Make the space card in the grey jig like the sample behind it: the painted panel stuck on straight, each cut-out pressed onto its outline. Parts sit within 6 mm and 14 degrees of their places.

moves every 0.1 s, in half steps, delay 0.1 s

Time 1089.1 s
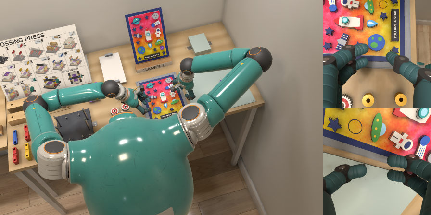C558 R517832477492599509432488573027t500477629i512521631m488521631e581737446 L474824457555582516528500404026t500522645i512479646m488479647e370775427

R558500531498460496500e510486483
R558498531498460496500
R559502530497460494500
R560500533498460496500
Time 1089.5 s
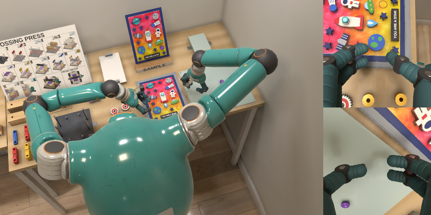C558 R530832484492600505415491551027t500477629i512521631m488521631e585734441 L474824457555582516528500404026t500522645i512479646m488479647e370775426

R558500531498460496500
R557500530500460494500
R557502530500460494500 L510502507
R558504531500460494500 L529510516
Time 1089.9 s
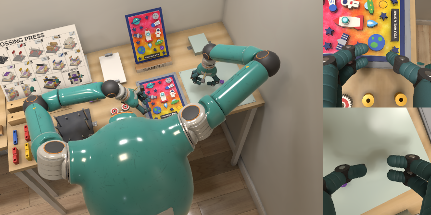C558 R542832490494600502403494524027t500477629i512521631m488521631e586734439 L474824457555582516528500404026t500522645i512479646m488479647e370775426

R558506531500460494500 L552518526
R557508533500460494500 L573524536
R557510530500462494500 L583528540
R557512530501462496500 L586530543
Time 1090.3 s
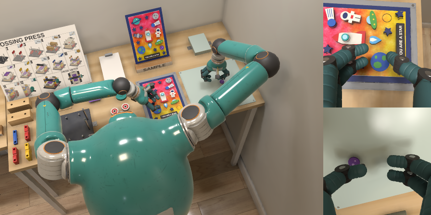C558 R554833497498600500400498495027t500477629i512521631m488521631e586736440 L487828463555582515527500404026t500522645i512479646m488479647e381777431

R549510526501466496500 L574526538
R536508519501474496500 L557518527
R522504512500484497500 L533510517
R509500505501492499500 L513504506
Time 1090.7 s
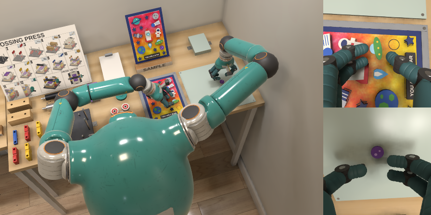C558 R564836502500600500404500473027t500477629i512521631m488521631e586738441 L501833470555582515527500404026t500522645i512479646m488479647e398779434

R501500501
hold
R500500500
R500508497 L508498494
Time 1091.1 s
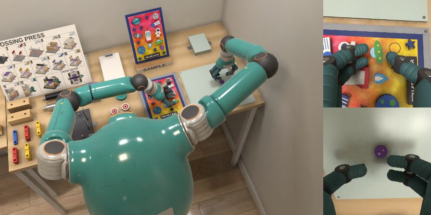C558 R565836502500600500404500471027t500477629i512521631m488521631e586739441 L502833470555582516527500404026t500522645i512479646m488479647e400780435

R499522489e499498501 L525494482
R501534484 L530498479
R499534486 L522508485
R500528492 L511514494
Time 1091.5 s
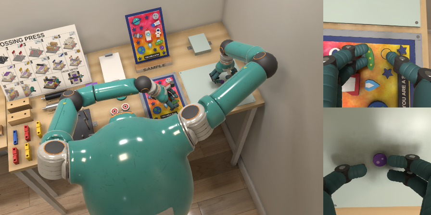C558 R565841500500600500404500471027t500477629i512521631m488521631e586739441 L507833467555582516528500404026t500522645i512479646m488479647e403780435

R500522494499502501500 L503516497
R500514500 L500512500
R500510500500500500500 L499514499
L499516499
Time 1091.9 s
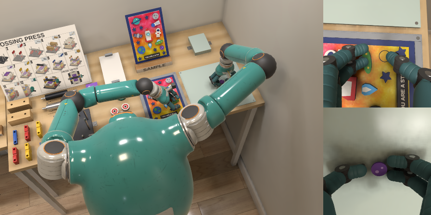C558 R564845499500600500404500472027t500477629i512521630m488521631e585741442 L508834467555582516528501404026t500522645i512479646m488479646e404781435

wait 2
Ri500501501 Lm500499502
hold
Rt500505500i500496500m500496500
hold
Rm500495500 Lm500499502
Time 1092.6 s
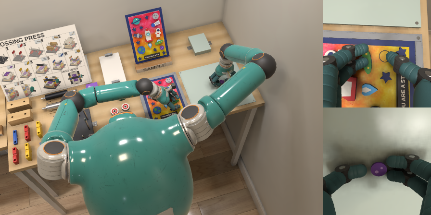C558 R564845499500600500404500472025t500478629i512520630m488520630e585741442 L508835467556581517527501404026t500522645i512479646m488479646e404781434

Rt500503501i500496501m500496501
Ri500496501m500496501 Lm500498503
Rt500502501i500496501m500501501
Rt500498500i500495500
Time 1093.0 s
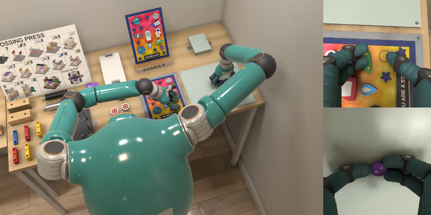C558 R564845499500600500404500472016t500483629i512515630m488516630e585741442 L508835467556581517527501404026t500522645i512479646m488479646e404781435

Rt500500499i500500499m500499499
Rt500502498i500499499m500496498
Rt500504498
R503502500i500499500m500497500 L500510497m500497502
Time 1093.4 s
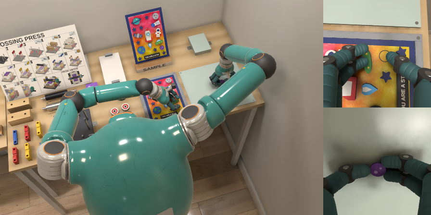C558 R564845499500600500404500472016t500482629i512514630m488516630e585741442 L507834467555581517527501404025t500522645i512479646m488480646e404781435

R501496501i500498500 L500502497
R501488501m500497500 L500490500m500497502
R500480500t500503499 L499480501
R500482500 L500478500m500500499
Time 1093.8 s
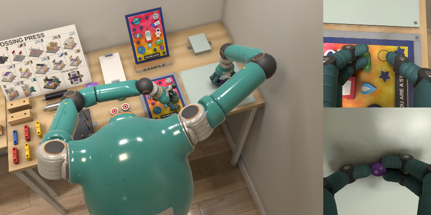C558 R565844499500600500404500472014t500483628i512514630m488515631e585741442 L507834466555582516527501404027t500522645i512479646m488477648e404781435

Lm500502498
L500498500
Ri500497499m500496498
hold
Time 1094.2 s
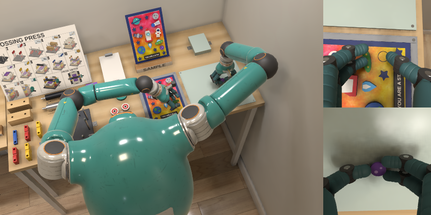C558 R565841499500600500404500472014t500483629i512514630m488515631e586740441 L507831466555582516528500404026t500522645i512479646m488478647e404779435

L500502500
R499498499 L497502497
R494478495 L481498488
R483456490t500503500i500498500m500497499 L461492478
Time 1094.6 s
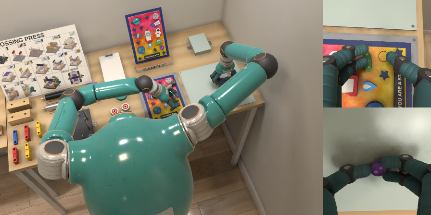C558 R564841499500600500404500472014t500483629i512513630m488515630e586740441 L507831466555582516528500404026t500522645i512479646m488479647e403779435

R455454472 L440486465
R429466457 L424482456
R413482448 L418480453
R408496446t500503498e492492509 L423482454
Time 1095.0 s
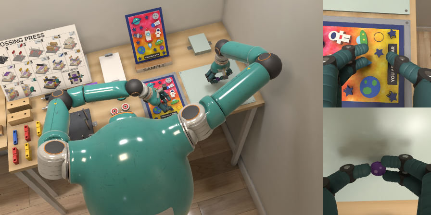C558 R555833494500600500404500472014t500483630i512513631m488515630e588735438 L495828460555582516528501404026t500522645i512479646m488479647e390778434

R407502445e488498516 L437486462
R407502445e481498524 L456490474
R408504444e480506528 L480496487
R408506444e473510535 L494498497
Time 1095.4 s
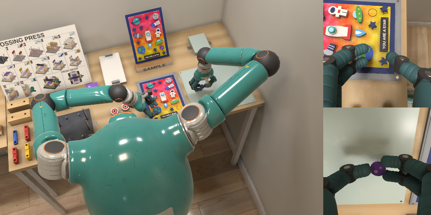C558 R536832482501600500404501472014t500483630i512513631m488515630e585734440 L482825452555582516528500404026t500522645i512479646m488479647e376777429

R408514444e465516544
R411512449499502501500e458516546
R430512458
R452512470
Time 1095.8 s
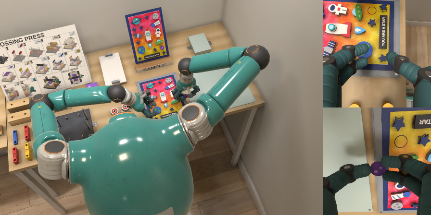C558 R516834470500600500404501472014t500483630i512513631m488515630e578737449 L481824451555582516528500404026t500522645i512479646m488479647e375777429

R477508484
hold
R500500500
hold
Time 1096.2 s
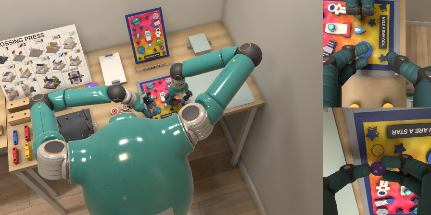C558 R510835466500600500404500472014t500483630i512513631m488515630e574739453 L481824451555582516528500404026t500522645i512479646m488479647e375777429

hold
R503506497497498506500
R504514493498498511500
R507518490496498513500
R505516488496498513500
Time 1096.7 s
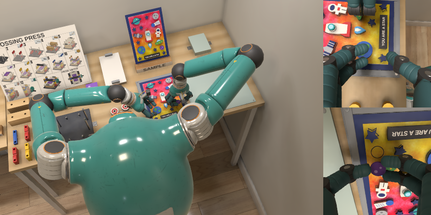C558 R510836465496600499404496472014t500483630i512513631m488515630e576740452 L481824451555582516528500404026t500522645i512479646m488479647e375777429

R504516490496500513500
R504516490496498513500
R503514494
R501508499
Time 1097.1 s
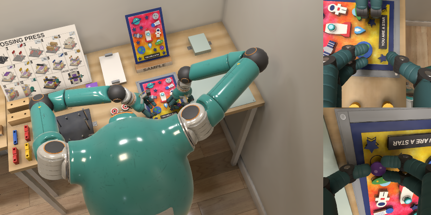C558 R511840463487599496405486471014t500483630i512513631m488515630e580741448 L481824451555582516528500404026t500522645i512479646m488479647e375777429

hold
R500502500
hold
hold
Rt500502499i500499499m500498500
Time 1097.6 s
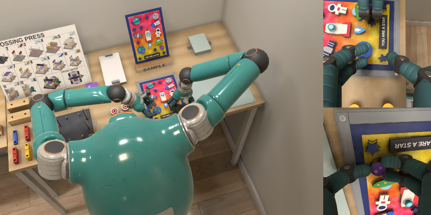C558 R511841463486599496406485471014t500483630i512513631m488515630e580742448 L481824451555582516528500404026t500522645i512479646m488479647e375777429

Rt500501500m500499500
Rt500499500i500501500m500501500
Rt500498500i500502500m500502499
R500500500499500501500t500496499i500504500m500504499
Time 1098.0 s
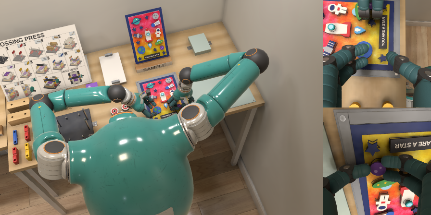C558 R511841463486599496406485471016t500482630i512514631m488515631e580742448 L481824451555582516528500404026t500522645i512479646m488479647e375777429

Rt500495500i500505500m500505500
Rt500496500i500506500
Rt500498500
hold
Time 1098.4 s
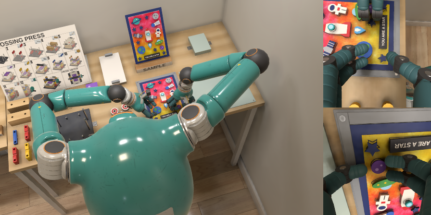C558 R511841463485599495406484471025t500478630i512519631m488520631e580742448 L481824451555582516528500404026t500522645i512479646m488479647e375777429

Rm500501500
R500498500
R500488500
R500476500
R507464504
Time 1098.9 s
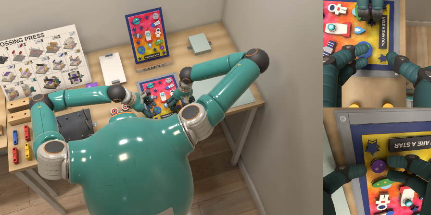C558 R511840463485599495406484471027t500477630i512521631m488521631e580741448 L481824451555582516528500404026t500522645i512479646m488479647e375777429

R517456510
R537450525
R554450536 L503502500
R564452542 L517508508
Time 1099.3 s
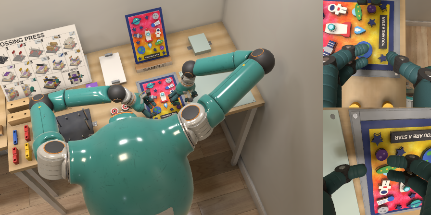C558 R515831465485599495406484471027t500477630i512521631m488521631e584736443 L481824451555582516528500404026t500522645i512479646m488479647e375777429

R570456545 L539514517
R573460545 L559520527
R573462547 L572524533
R575472549501500499500 L578528536500498500500
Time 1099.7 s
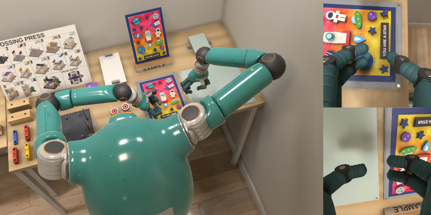C558 R529822475485599495406484471027t500477630i512521631m488521631e590731433 L488827454555582516527500404026t500522645i512479646m488479647e383778431

R573482547 L575526533
R560492538 L562520527
R542498525 L542512519
R522502512 L520506510
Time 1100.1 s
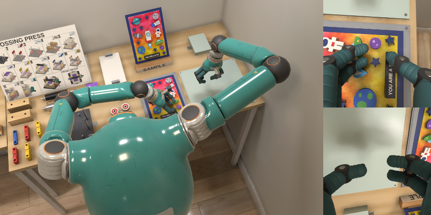C558 R544817484485599495406484471027t500477630i512521631m488521631e592730429 L504832461555582516528500404026t500522645i512479646m488479647e399781434

hold
R499500501
hold
hold
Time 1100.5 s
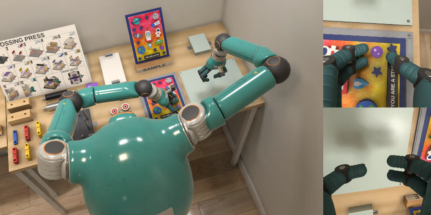C558 R547817486485599495406484471027t500477630i512521631m488521631e592730429 L507833463555582516528500404026t500522645i512479646m488479647e402781434

hold
L518496489
L532494480
L530502482
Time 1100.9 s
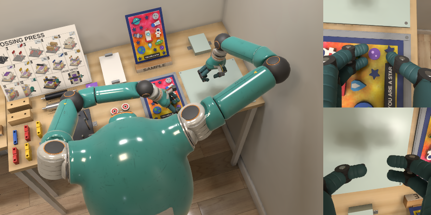C558 R547817486485599495406485471027t500477630i512521631m488521631e592730429 L509832461555582516528500404026t500522645i512479646m488479647e403781435

L517514491
R500500500 L506516497
L500514500
L499512499
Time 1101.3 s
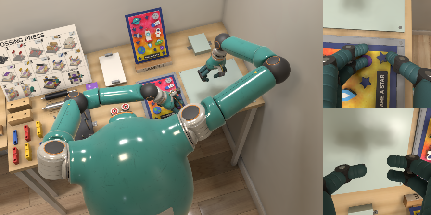C558 R547817486485599495406485471027t500477630i512521631m488521631e592730429 L512834459555582516528500404026t500522645i512479646m488479646e407782434

L500514497
hold
hold
L499502499m500499502
L497490497
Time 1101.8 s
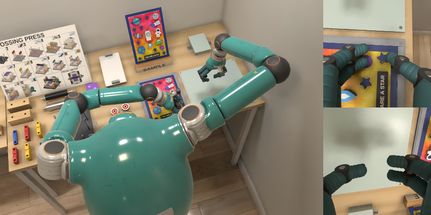C558 R547817486485599495406485471027t500477630i512521631m488521631e592730429 L512835460555581517528501404026t500522645i512479646m488479645e407782434

L493472499499500499500m500500502
L486454501500500494500
L460446502502500491500m500501499
L434444502504500490500
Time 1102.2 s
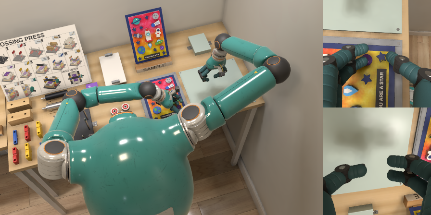C558 R547817486485599495406484471027t500477630i512521631m488521631e592730429 L511829459556581517528500404026t500522645i512479646m488478648e404780435

L415450501502500489500
L412456501502500489500
L411460500502500489500e402494471
L411460500504500490500e405492465
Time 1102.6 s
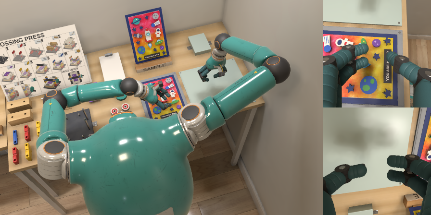C558 R547817486485599495406484471027t500477630i512521631m488521631e592730429 L495818460562576519529500404026t500522645i512479646m488479646e385777433

L409462502502502491500e407486459
L411462503501502490500e410480453
L411462503502500489500
L411462500504500490500
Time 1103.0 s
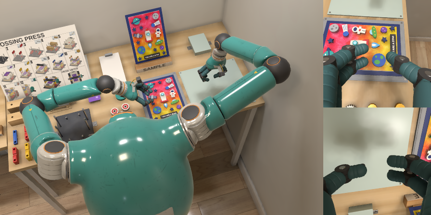C558 R547817486485599495406484471027t500477630i512521631m488521631e592730429 L475809460568570520528500404026t500522645i512479646m488479646e365774424

L412462501504500490500
L411462503502500489500
L409462502502500489500
L412462501502500491500
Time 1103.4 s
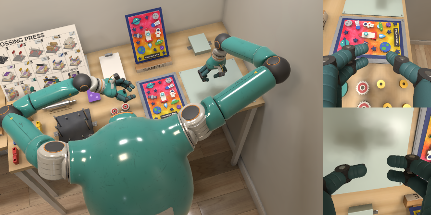C558 R547817486485599495406484471027t500477630i512521631m488521631e592730429 L456801460574564522528500404026t500522645i512479646m488479646e348769411

L431470502501500493500
L452480502503500494500
L476490503
hold
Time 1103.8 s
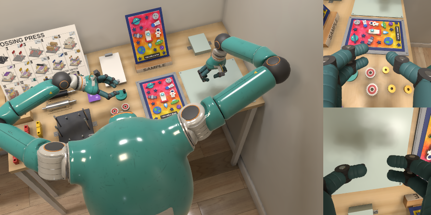C558 R547817486485599495406484471027t500477630i512521631m488521631e592730429 L441794460577559523528500404026t500522645i512479646m488479646e339766399

hold
hold
hold
hold
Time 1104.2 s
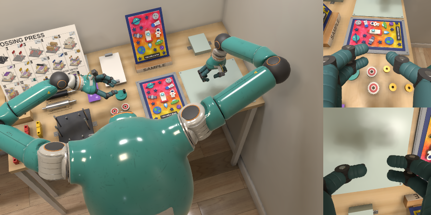C558 R547817486485599495406485471027t500477630i512521631m488521631e592730429 L441794460578559523528500404026t500522645i512479646m488479646e339766398

hold
hold
hold
hold
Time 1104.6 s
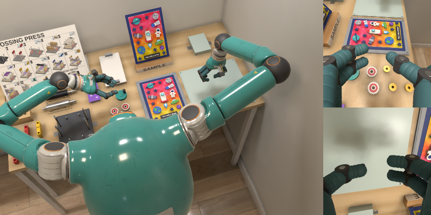C558 R547817486485599495406485471027t500477630i512521631m488521631e592730429 L441794460578559523528500404026t500522645i512479646m488479646e339766398

done
